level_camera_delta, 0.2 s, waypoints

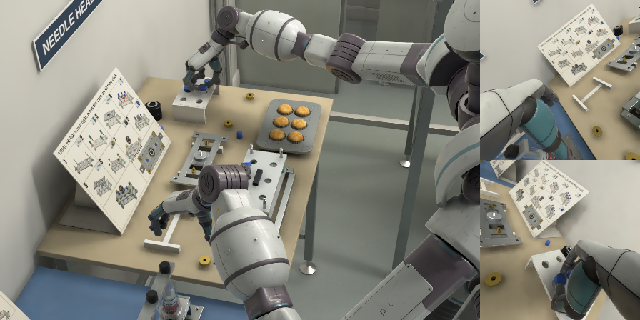R -158 1270 1908, -5 100 -1, -93 -5 -37, 11, tips 24 35 133, 26 79 135, 8 55 82. L -157 1186 1152, 0 100 0, 91 0 -42, 119, tips 22 14 152, 30 -130 153, 6 -130 155. Base. Camera 1349, -2 64 77, 100 3 0

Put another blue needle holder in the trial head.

R501500500500500500497t501501499i500497499m500500500 L500500500t500500500i500500501m500499500 B500500500
